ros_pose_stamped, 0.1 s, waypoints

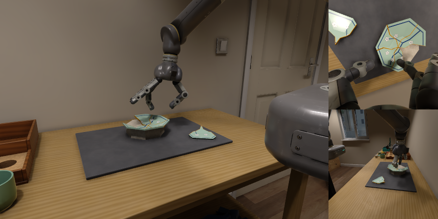R 645 -91 107, 2 16 -99, 55 82 14, 59, tips 0 -34 158, 30 124 158, 0 48 177, -30 124 157. Base. Camera 58 429 299, 72 -64 -25, -67 -75 0
pose: {position: {x: 0.6454, y: -0.0913, z: 0.1066}, orientation: {x: -0.289, y: -0.954, z: -0.081, w: 0.016}}
gripper: {position: 0.0587}
thumb: {thumb_x: 0.0000, thumb_y: -0.0342, thumb_z: 0.1580}
index: {index_x: 0.0303, index_y: 0.1242, index_z: 0.1575}
middle: {middle_x: 0.0000, middle_y: 0.0478, middle_z: 0.1770}
ring: {ring_x: -0.0303, ring_y: 0.1243, ring_z: 0.1574}
base: {forward: 0.0000, left: 0.0000, turn_left: 0.000}

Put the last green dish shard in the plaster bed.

pose: {position: {x: 0.6120, y: -0.1024, z: 0.1065}, orientation: {x: -0.461, y: -0.883, z: -0.087, w: -0.010}}
gripper: {position: 0.0489}
thumb: {thumb_x: 0.0000, thumb_y: -0.0362, thumb_z: 0.1630}
index: {index_x: 0.0303, index_y: 0.1247, index_z: 0.1572}
middle: {middle_x: 0.0000, middle_y: 0.0348, middle_z: 0.1600}
ring: {ring_x: -0.0303, ring_y: 0.1248, ring_z: 0.1570}
base: {forward: 0.0010, left: 0.0000, turn_left: 0.000}
